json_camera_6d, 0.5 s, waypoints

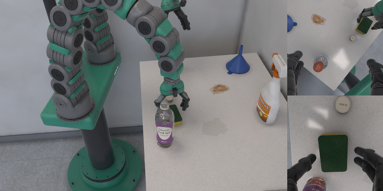R 115 52 1146, 7 75 66, 97 -21 13, 78, tips 0 -48 146, 12 47 146, -12 47 147. L 133 -275 1213, 20 89 40, -77 40 -51, 126, tips 0 75 145, 12 -74 147, -12 -74 147. Camera 861, -6 -74 -66
{"right": {"position": [0.115, 0.052, 1.146], "rotation": [-0.238, -0.633, 0.736, 0.969, -0.208, 0.135], "gripper": 0.078, "thumb": [0.000, -0.048, 0.146], "index": [0.012, 0.047, 0.146], "middle": [-0.012, 0.047, 0.147]}, "left": {"position": [0.133, -0.275, 1.213], "rotation": [0.612, 0.207, -0.763, -0.766, 0.396, -0.507], "gripper": 0.126, "thumb": [0.000, 0.075, 0.145], "index": [0.012, -0.074, 0.147], "middle": [-0.012, -0.074, 0.147]}}

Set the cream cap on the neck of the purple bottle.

{"right": {"position": [0.113, 0.011, 1.165], "rotation": [-0.551, -0.527, 0.648, 0.832, -0.407, 0.377], "gripper": 0.078, "thumb": [0.000, -0.048, 0.146], "index": [0.012, 0.048, 0.147], "middle": [-0.012, 0.047, 0.147]}, "left": {"position": [0.133, -0.275, 1.213], "rotation": [0.612, 0.207, -0.764, -0.766, 0.396, -0.507], "gripper": 0.126, "thumb": [0.000, 0.075, 0.145], "index": [0.012, -0.074, 0.147], "middle": [-0.012, -0.074, 0.147]}}
